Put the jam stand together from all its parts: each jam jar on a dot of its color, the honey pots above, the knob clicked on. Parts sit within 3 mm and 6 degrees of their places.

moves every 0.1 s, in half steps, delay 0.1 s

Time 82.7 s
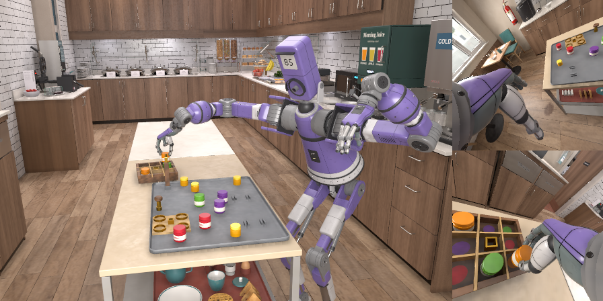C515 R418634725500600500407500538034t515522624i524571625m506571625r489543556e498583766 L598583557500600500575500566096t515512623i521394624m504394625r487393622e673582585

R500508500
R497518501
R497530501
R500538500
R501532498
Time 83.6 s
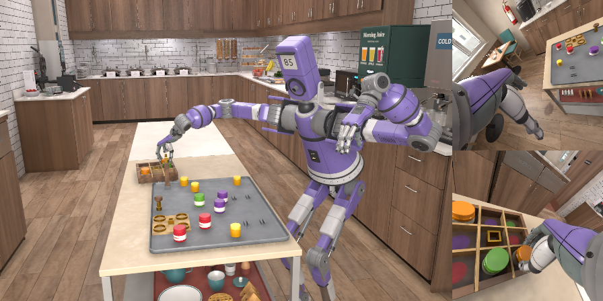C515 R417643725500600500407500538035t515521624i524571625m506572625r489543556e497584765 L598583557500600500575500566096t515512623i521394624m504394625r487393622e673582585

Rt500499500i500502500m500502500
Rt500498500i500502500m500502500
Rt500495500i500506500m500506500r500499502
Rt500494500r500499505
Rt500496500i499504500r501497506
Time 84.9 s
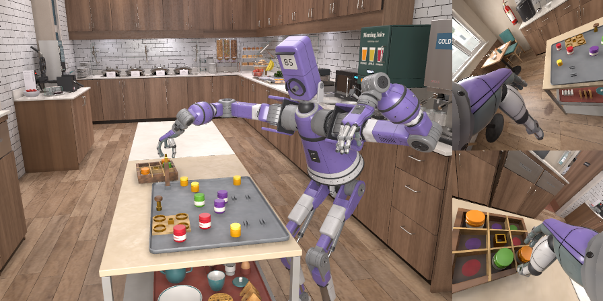C515 R426634712500600500406500535052t515514624i524580625m506580625r490540566e496582764 L598583557500600500575500566096t515512623i521394624m504394625r487393622e673582585

R564494406498490499500
R566498407499492497500
R565496404501492498500
R565498404500492500500e473476448
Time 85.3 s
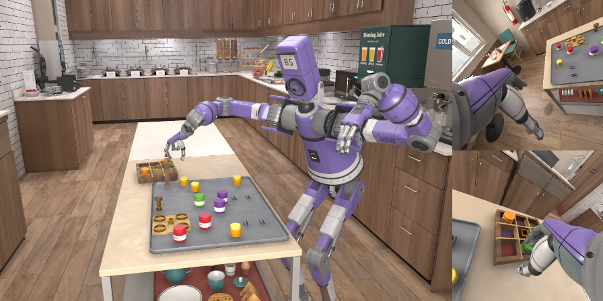C515 R438633695500600500404500529052t515514624i524580625m506580625r490540566e491579756 L598583557500600500575500566096t515512623i521394624m504394625r487393622e673582585

R566498402498490499500e471474439
R565496404498490499500e472474430
R566496402501490498500
R564496406500492500500
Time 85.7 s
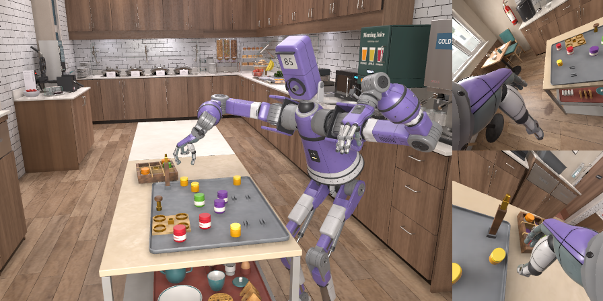C515 R453632673500600500402500522052t515514624i524580625m506580625r490540566e486574742 L598583557500600500575500566096t515512623i521394624m504394625r487393622e673582585

R565496404498492499500
R565498404498490499500e486480403
R565496404500490500500e492476398
R564496406500492500500e497482401
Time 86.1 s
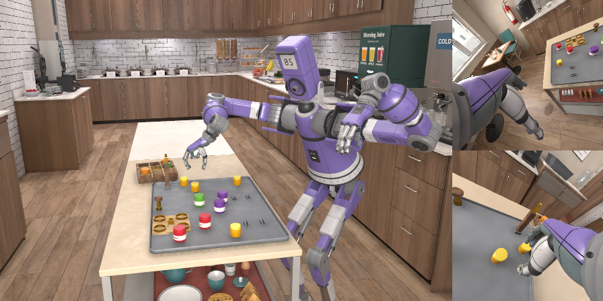C515 R466632655500600500401500516052t515514624i524580625m506580625r490540566e482570722 L598583557500600500575500566096t515512623i521394624m504394625r487393622e673582585

R564496406500492500500e504488399
R566498402501490498500
R566498402501490498500
R563498407498490499500
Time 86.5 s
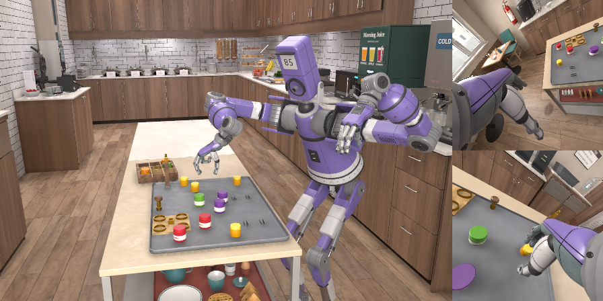C515 R481631632500600501400500510052t515514624i524580625m506580625r490540566e484569700 L598583557500600500575500566096t515512623i521394624m504394625r487393622e673582584

R560504412497488501500e526500411
R547516431e525504428
R534526450e519512447
R517528475e508516474
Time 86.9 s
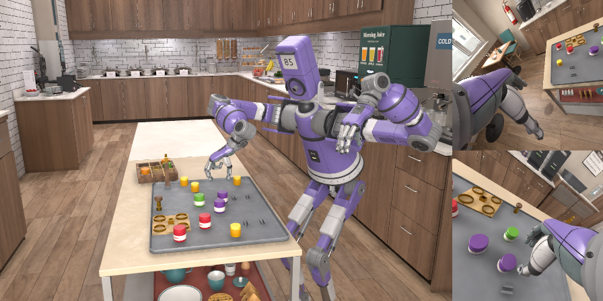C515 R491633618500600500400500504052t515514624i524580625m506580625r490540566e489570685 L598583557500600500575500566096t515512623i521394624m504394625r487393622e673582585

R506524492e502512489
R499514502
R499508502
R500504500
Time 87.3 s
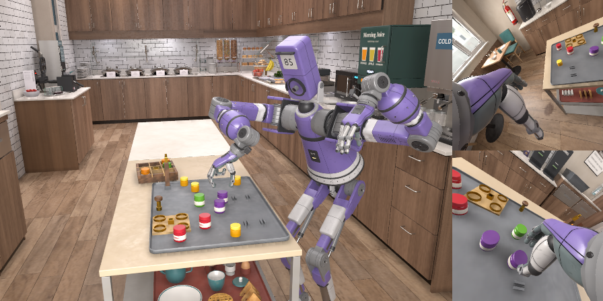C515 R492637616500600500400500504052t515514624i524580625m506580625r490540566e490572683 L598583557500600500575500566096t515512623i521394624m504394625r487393622e673582585

R500502500
hold
hold
R499506502
R499514502501500498500
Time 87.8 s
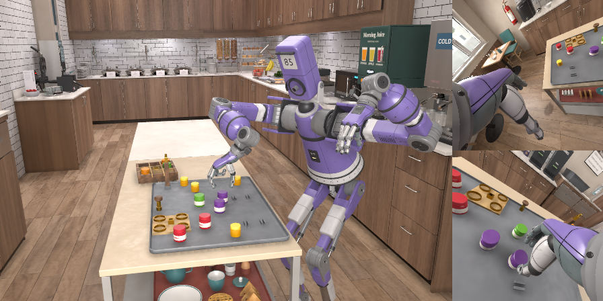C515 R492637616500600500400500504052t515514624i524580625m506580625r490540566e489572683 L598583557500600500575500566096t515512623i521394624m504394625r487393622e673582585

R499528502
R500534500t500503500i500497500m500497500
R502530501t500505500i500495500m500495500
R502522501t500505500i500495500m500495500
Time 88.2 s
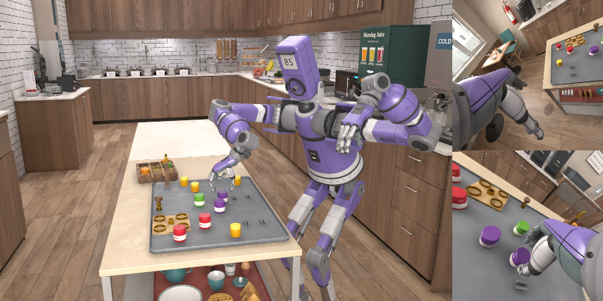C515 R492643616501600500400501504049t515515624i524579625m506579625r490540566e489576683 L598583557500600500575500566096t515512623i521394624m504394625r487393622e673582585

R500510500t500504500i500495500m500495500
Rt500504500i500495500m500495500
Rt500504500i500495500m500495500
Rt500504500i500495500m500495500
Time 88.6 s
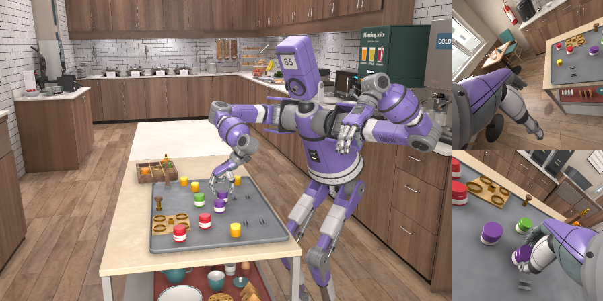C515 R492645616501600500400501504038t515520624i524573625m506572625r490540566e489577682 L598583557500600500575500566096t515512623i521394624m504394625r487393622e673582585

Rt500502500i500499500m500498500
R500492500t501510498i499496499m500495498r500500498
R499480502t501518496i499492498m500492497r500500497
R492462512t501521495i499491498m500491497
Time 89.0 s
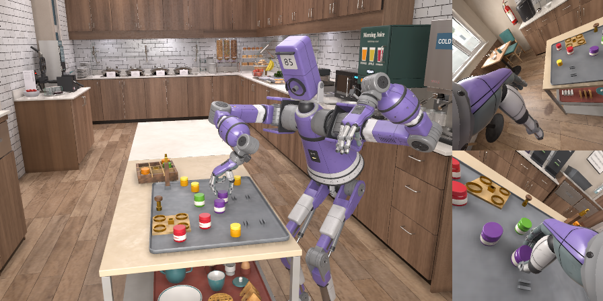C515 R492643617501600500400501504035t515521624i523571625m506571625r490540565e489576683 L598583557500600500575500566096t515512623i521394624m504394625r487393622e673582585

R480450525t501521495i499489498m500490497r500500497e491464535
R462452549500506500500m499489497r500500497
R449462572500514500500r500500497
R438476584500518500500r500500497
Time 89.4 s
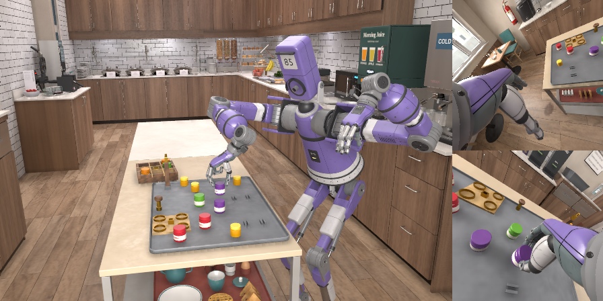C515 R486635624500600500400500507034t515522624i524570626m506570625r490540561e486570694 L598583557500600500575500566096t515512623i521394624m504394625r487393622e673582585

R434488586502516501500e481494584
R430492588502516501500r500501497e486494588
R430490585500516500500e491498588
R429492583501514498500e495504582
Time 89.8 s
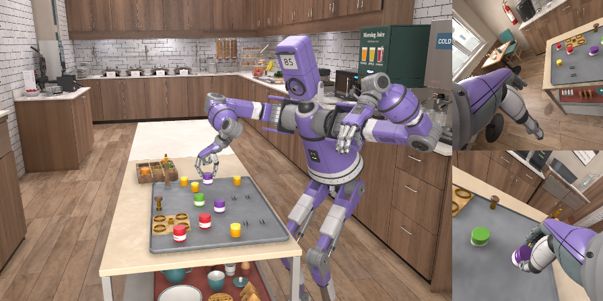C515 R472632642500600500402500519033t515522624i524570626m506570626r490541558e482569712 L598583557500600500575500566096t515512623i521394624m504394625r487393622e673582585

R425492578502514501500r500501499e499508577
R423492578502516501500e502510572
R421492577500516500500e505508567
R419490573500516500500r499501499e508502556
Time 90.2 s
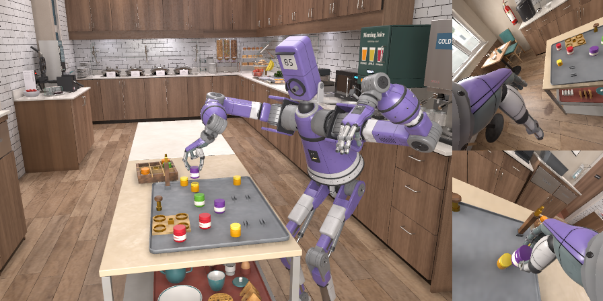C515 R454630661501600500405501531033t515522624i524570626m506570626r490542557e483571728 L598583557500600500575500566096t515512623i521394624m504394625r487393622e673582585

R418492570500516500500
R415492568502516501500
R412492566501514503500
R410492565501514503500
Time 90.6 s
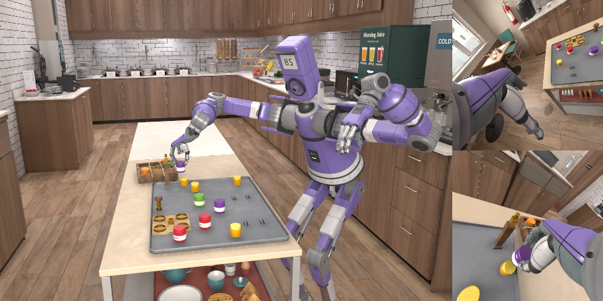C515 R439629673501600500409501540033t515522624i524570626m506570626r489543556e484573736 L598583557500600500575500566096t515512623i521394624m504394625r487393622e673582585

R410492562500516500500e503500509
R413496557500518500500e499498494
R416500552499516502500e496502488
R436514541501510503500e495508487
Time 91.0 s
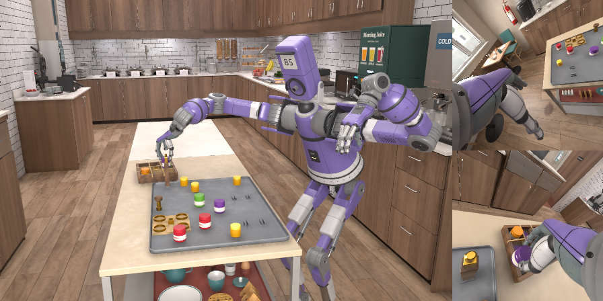C515 R420628686501600500414501551033t515522624i524570626m506570626r489543556e484574736 L598583557500600500575500566096t515512623i521394624m504394625r487393622e673582585

R461524525
R482526509
R493522503
R500512500
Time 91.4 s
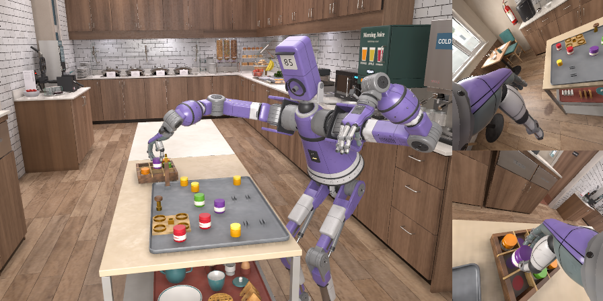C515 R412633691500600500415500553033t515522624i524570626m506570626r489543556e483576735 L598583557500600500575500566096t515512623i521394624m504394625r487393622e673582585

R501506498
R501502498
hold
hold
